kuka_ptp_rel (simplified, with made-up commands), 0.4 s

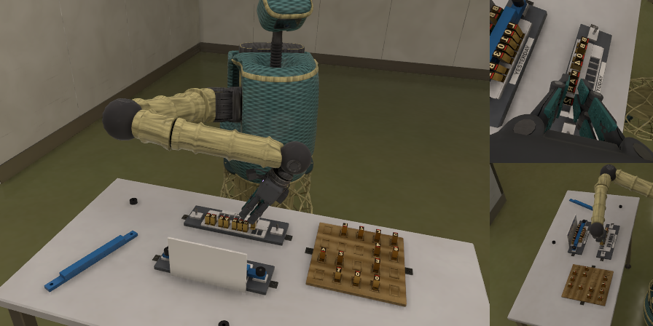R joints 107 32 79 114 106 112 -172, 599 -111 965, -14 -48 -87, -96 30 -1, 18. Torso joints 543. Base. Camera 1622 -180 1703, -87 4 -49, 3 100 2

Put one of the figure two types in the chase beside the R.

PTP_REL {A1 0.51, A2 -0.25, A3 -1.62, A4 0.16, A5 -0.16, A6 -1.45, A7 -0.09}
GRIP(0.0)
